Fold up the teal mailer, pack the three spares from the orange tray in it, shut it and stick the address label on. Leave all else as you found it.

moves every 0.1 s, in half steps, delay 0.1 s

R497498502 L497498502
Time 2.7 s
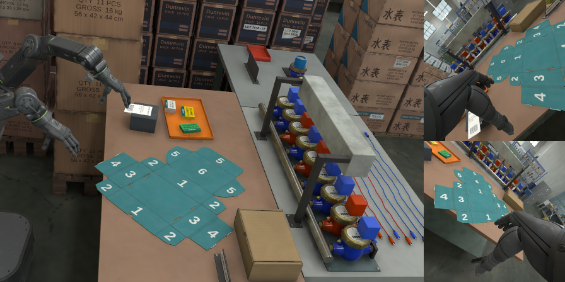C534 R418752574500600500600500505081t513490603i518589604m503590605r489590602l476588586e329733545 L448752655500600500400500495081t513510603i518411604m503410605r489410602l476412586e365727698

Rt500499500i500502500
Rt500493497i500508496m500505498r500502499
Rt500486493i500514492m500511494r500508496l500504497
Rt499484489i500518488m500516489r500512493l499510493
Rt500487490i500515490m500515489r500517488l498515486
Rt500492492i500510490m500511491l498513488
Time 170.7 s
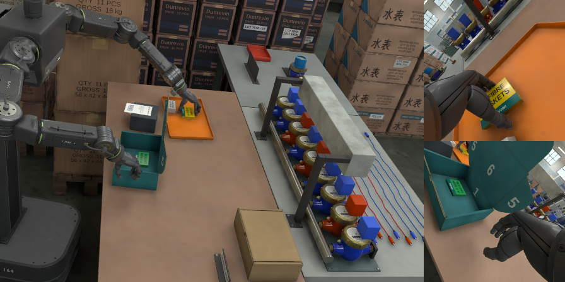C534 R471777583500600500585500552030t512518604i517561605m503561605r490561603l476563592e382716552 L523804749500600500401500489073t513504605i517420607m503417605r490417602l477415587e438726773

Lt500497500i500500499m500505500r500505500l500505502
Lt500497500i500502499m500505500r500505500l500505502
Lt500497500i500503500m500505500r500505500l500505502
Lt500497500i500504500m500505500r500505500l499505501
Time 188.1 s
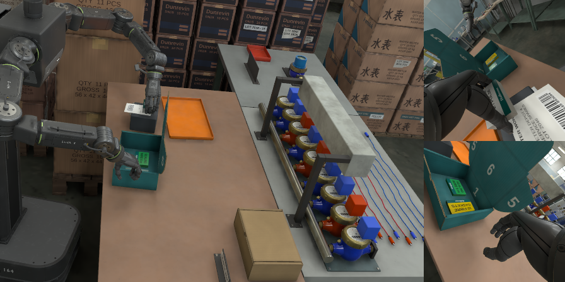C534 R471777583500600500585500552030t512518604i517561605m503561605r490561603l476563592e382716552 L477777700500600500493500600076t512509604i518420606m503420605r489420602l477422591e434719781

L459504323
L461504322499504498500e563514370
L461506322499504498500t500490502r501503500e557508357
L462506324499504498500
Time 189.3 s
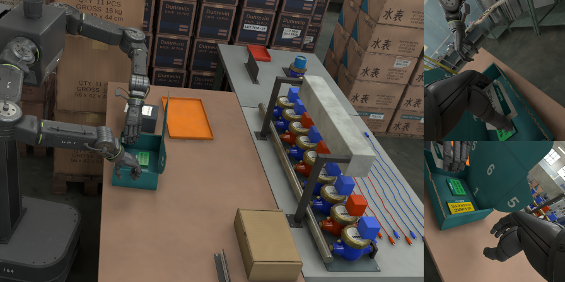C534 R471777583500600500585500552030t512518604i517561605m503561605r490561603l476563592e382716552 L465779646500600500497500600074t513507604i518421606m503421605r490420602l477422591e451723741

hold
hold
L499500503
hold
hold
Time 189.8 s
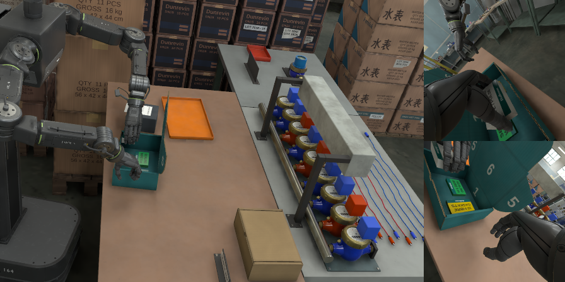C534 R471777582500600500585500552030t512518604i517561605m503561605r490561603l476563592e382716552 L465779646500600500497500600074t513507604i518421606m503421605r490420602l477422591e451723741

hold
L498528501
L499560498
L499584498
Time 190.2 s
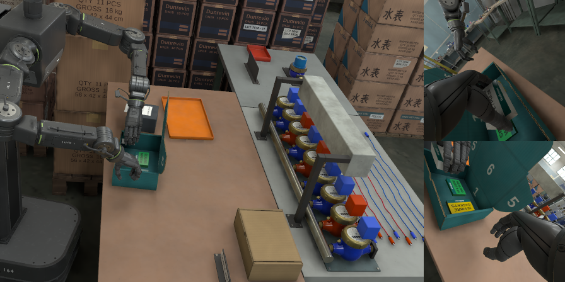C534 R471777582500600500585500552030t512518604i517561605m503561605r490561603l476563592e382716552 L465781646500600500497500600074t513507604i518421606m503421605r490420602l477422591e451723741

L499592498
L497588499e487546482
L498580501e487540482
L497568502499500498500e489534486
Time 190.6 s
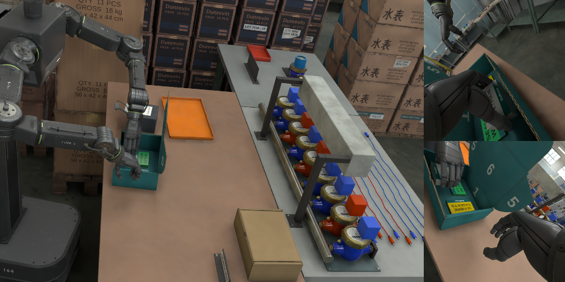C534 R471777582500600500585500552030t512518604i517561605m503561605r490561603l476563592e382716552 L466795645499600500497500600074t513507604i518421606m503421605r490420602l477422591e449731738

L497556502e489530486
L497536502
hold
L499506503
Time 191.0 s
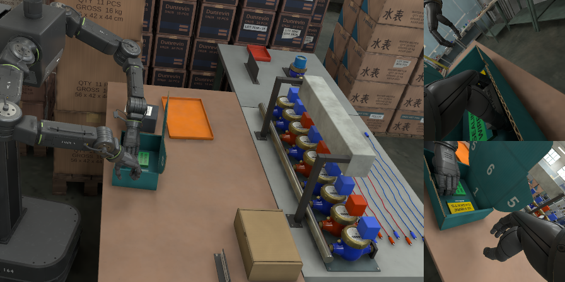C534 R471777582500600500585500552030t512518604i517561605m503561605r490561603l476563592e382716552 L465803645500600500497500600074t513507604i518421606m503421605r490420602l477422591e447736737

hold
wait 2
Lt500493502i499503501m501502501r500503500
Lt500498501i500501500m500501500r500501500
Lt499500500i500499500m500499500r500499500
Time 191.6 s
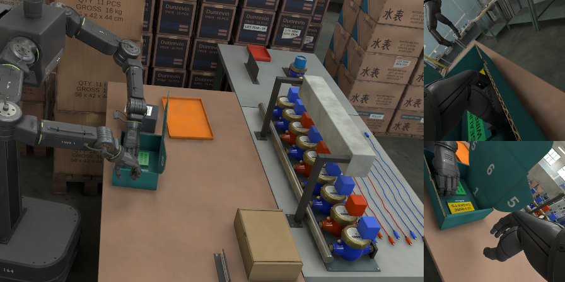C534 R471777582500600500585500552030t512518604i517561605m503561605r490561603l476563592e382716552 L466804645500600500497500600075t513507604i518420606m503420606r490420602l477422591e447736736

Lt500499500r500499500l500499499
Lt499500500i500499500m500498500r500498500l500498499
Lt500501500i500498500m500498500r500497500l500497499
Lt500504499i500496500m500493500r500493500l499492497
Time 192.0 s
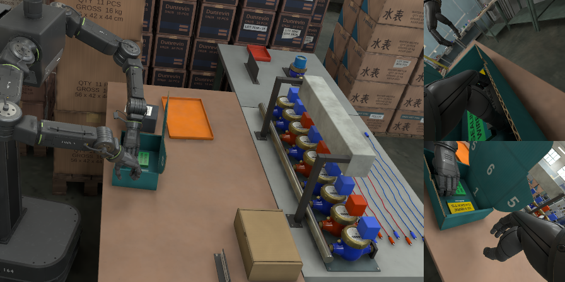C534 R471777582500600500585500552030t512518604i517561605m503561605r490561603l476563592e382716552 L466804645500600500497500600078t513509603i518418606m503419606r490419602l478423591e447736736

Lt500505498i500492498m500491499r500492499l499490495
Lt500504498r500493499
Lt500500499
Lt500498501
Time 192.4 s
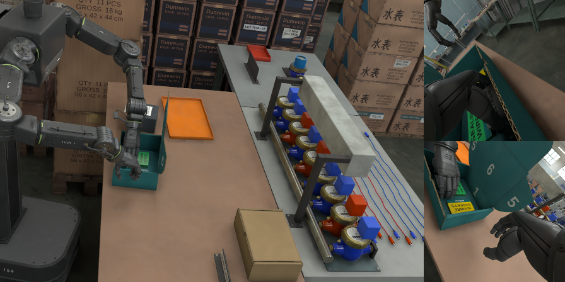C534 R471777582500600500585500552030t512518604i517561605m503561605r490561603l476563592e382716552 L466804645500600500497500600081t513514602i518411604m503410605r490410601l477415588e447736736

Ll499497498
L497496502l499497498
L497480502
L497460502
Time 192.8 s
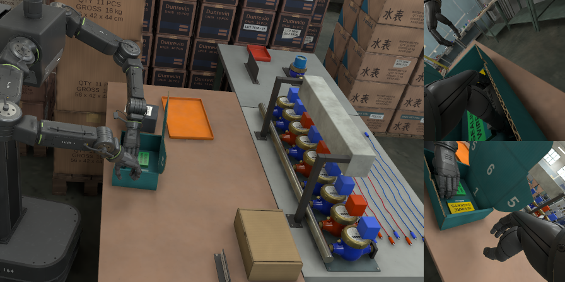C534 R471777582500600500585500552030t512518604i517561605m503561605r490561603l476563592e382716552 L466804645500600500497500600081t513513602i518409604m503409605r490409601l477414587e447736736

L499432503
L498410504
L499396510500494500500
L499394522500486500500e515438535
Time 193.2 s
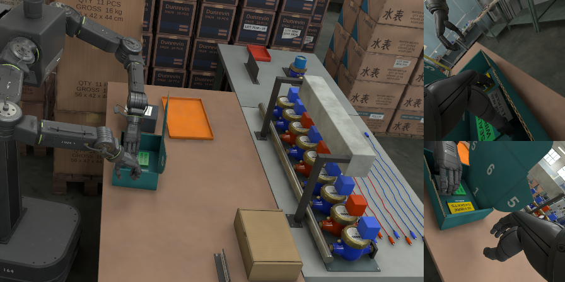C534 R471777582500600500585500552030t512518604i517561605m503561605r490561603l476563592e382716552 L466796646500600500497500600081t513512603i518409604m503409605r490409601l477414587e448732738

L501412544500472500500
L502434564500458500500
L504458587498444501500
L505474603498432501500
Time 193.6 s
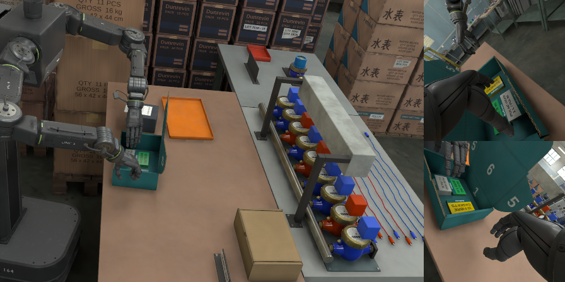C534 R471777582500600500585500552030t512518604i517561605m503561605r490561603l476563592e382716552 L466782651501600500485500599081t513512603i518409604m503409605r490409601l477414587e450724746

L506484612498426501500
L507488613500424500500
L507490613501422502500
L507492613501422502500l500497498
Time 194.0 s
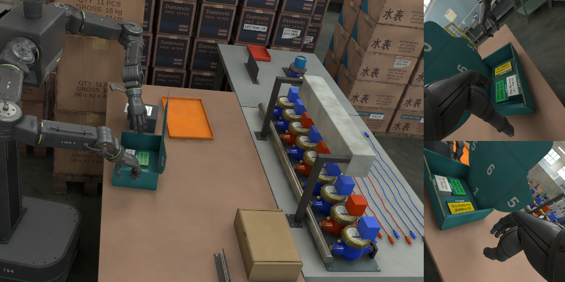C534 R471777582500600500585500552030t512518604i517561605m503561605r490561603l476563592e382716552 L467778667500600499450501587081t513512603i518409604m503409605r490409601l477414587e445724761

L507492613501422502500e457504571
L506492609500426500500e459500563
L504494582500446500500l499497498
L500498549500468500500
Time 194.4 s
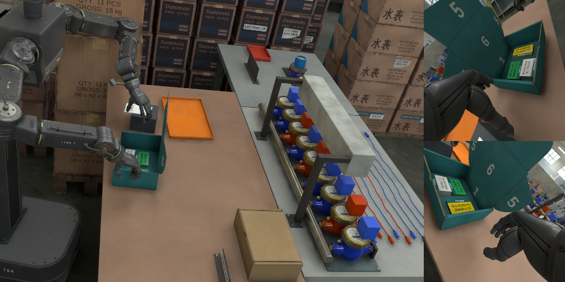C534 R471777582500600500585500552030t512518604i517561605m503561605r490561603l476563592e382716552 L469777684500600499420500559081t513512603i518409604m503409605r490409601l478414587e438725773

hold
hold
L499500503
hold
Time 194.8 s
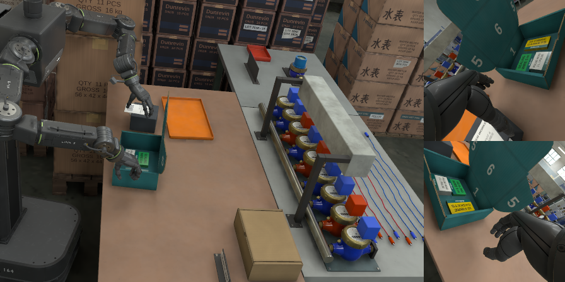C534 R471777582500600500585500552030t512518604i517561605m503561605r490561603l476563592e382716552 L469777690500600499412500548081t513512603i518409604m503409605r490409601l477414587e436725776

hold
R498498504
R499498506 L499498506 B500498501
R497498507 L500498507 B500496502
R498498508 L501498509 B499495502
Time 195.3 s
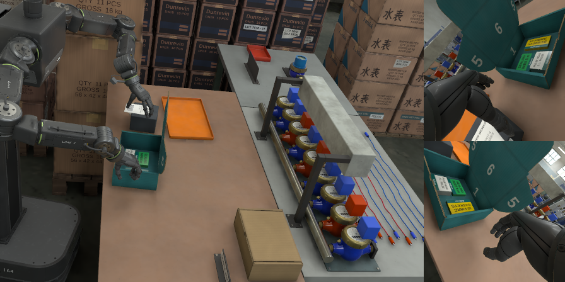C534 R472777583500600500585500552030t512518604i517561605m503561605r490561603l476563592e382716551 L469777690500600499412500547081t513512603i518409604m503409605r490409601l477414587e436725776

R496498509 L501500509 B499494502
R497498514500502500500 L501500513500502500500 B499493503
R496498517 L503500517 B499491504
R497500518 L504500518 B499490504
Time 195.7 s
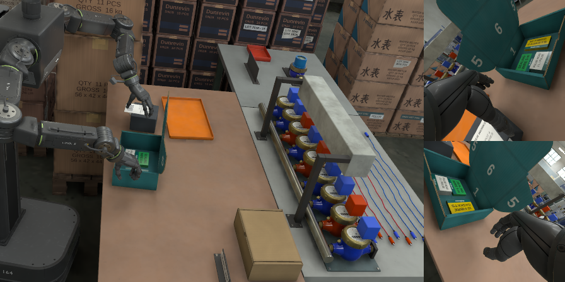C534 R472777582500600500585500552030t512518604i517561605m503561605r490561603l476563592e383716549 L469777690500600499412500547081t513512603i518409604m503409605r490409601l477414587e433724776

R496500521500502500500 L505498520500502500500 B499489505
R496500521 L505498520 B498488505
R496498524500504500500 L507498524502502499500 B498487505
R494498525 L506498525502504499500 B498486505
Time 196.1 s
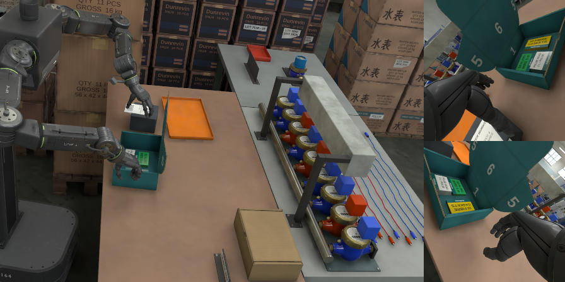C534 R472777582500600500585500553030t512518604i517561605m503561605r490561603l476563592e384717545 L469777689500600499412500547081t513512603i518409604m503409605r490409601l477414587e430724774

R495498526500504500500 L507498526 B498485506
R496498528 L509500530500504500500 B498485507
R496498528500504500500 L509500530 B498484507
R496498531 L510498531500504500500 B498484507
